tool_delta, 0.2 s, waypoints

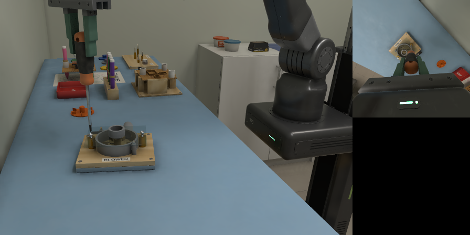R -173 117 612, 0 100 1, -86 0 51, 31. Base. Camera 1172, 1 38 92, 100 -3 0

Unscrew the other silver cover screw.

R501501503500500522490 B500500500
